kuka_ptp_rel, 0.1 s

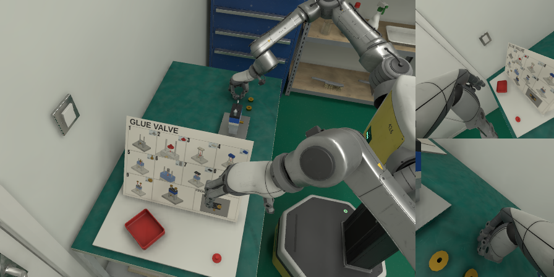R joints 95 75 -115 101 -118 33 -114, 628 -343 17, 0 0 -100, 100 -1 0, 5, tips 16 35 133, 26 56 136, 7 57 135, -11 46 60. L joints 127 104 -94 119 99 -78 42, 527 421 414, 0 0 -100, -100 0 0, 104, tips 9 10 133, 25 -112 135, 7 -113 135, -11 -113 131. Torso joints 642. Base. Camera 537 730 963, 13 -63 -77, -97 -23 2

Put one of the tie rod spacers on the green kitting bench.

R: GRIP(7.1)
R: SET_thumb({thumb_x 0.0, thumb_y -1.1, thumb_z -1.0})
R: SET_index({index_x 0.9, index_y 1.2, index_z 0.1})
R: SET_middle({middle_x 0.0, middle_y 1.1, middle_z -0.9})
